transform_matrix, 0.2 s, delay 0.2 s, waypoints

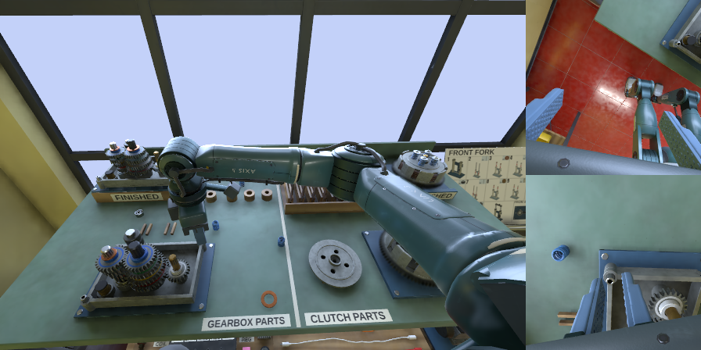R 463 -5 70, 1 0 -100, -100 4 -1, 21. L 320 368 270, -1 0 -100, 0 -100 0, 110. Base. Head -20 38. Camera 111 -29 492, 74 -27 -61, -34 -94 0
right matrix: -0.043 -0.999 0.008 0.463 -0.999 0.043 0.005 -0.005 -0.005 -0.007 -1.000 0.070; gripper: 0.021
left matrix: 1.000 0.000 -0.007 0.320 0.000 -1.000 -0.002 0.368 -0.007 0.002 -1.000 0.270; gripper: 0.110
base: 0.000 0.000 0.000
head: -0.350 0.659

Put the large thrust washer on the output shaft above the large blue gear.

right matrix: -0.038 -0.999 0.008 0.392 -0.999 0.038 -0.003 -0.054 0.002 -0.008 -1.000 0.070; gripper: 0.048
left matrix: 1.000 0.001 0.000 0.319 0.001 -1.000 -0.001 0.367 0.000 0.001 -1.000 0.271
